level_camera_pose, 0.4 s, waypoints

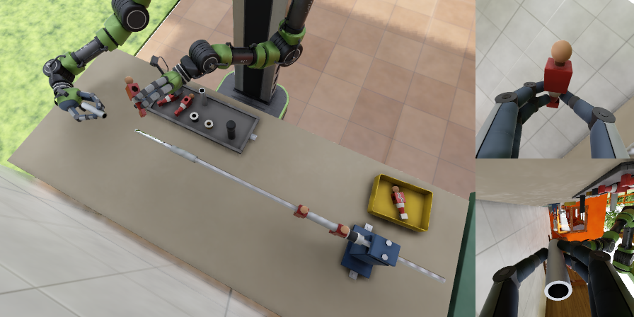R -490 763 455, 89 0 -45, 45 0 89, 12, tips 0 -17 145, 12 12 146, -12 14 147. L -266 597 386, -53 -32 -78, -62 78 10, 13, tips 0 15 145, 12 -17 147, -12 -13 147. Base. Camera 889, -1 94 35, 100 1 0
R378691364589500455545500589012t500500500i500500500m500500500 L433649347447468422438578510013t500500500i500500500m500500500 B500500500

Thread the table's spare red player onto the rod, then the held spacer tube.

R378691364589500455545500589000t500511495i500491496m500489496 L424668352458498409416538538000t500486495i500515494m500514494
